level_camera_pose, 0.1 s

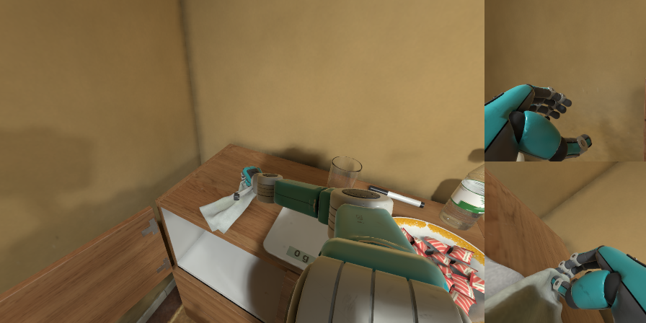R 12 402 499, -15 88 46, -27 -48 83, 0, tips 12 30 80, 15 39 83, 3 40 82, -8 34 81, -18 36 72. L -360 432 -125, -44 47 77, 87 44 23, 35, tips 10 -9 82, 14 -53 83, 2 -54 83, -8 -54 80, -18 -55 72. Head -60 33. Camera 1224, 0 55 84, 100 0 0
R503600375485588546473452583000t500500500i500500500m500500500r500500500l500500500 L410608219456547577587544523035t500500500i500500500m500500500r500500500l500500500 E500500

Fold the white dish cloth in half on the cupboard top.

R502600375485587547473450583000t500509495i499490496m500496498r500501500 Lm500501500
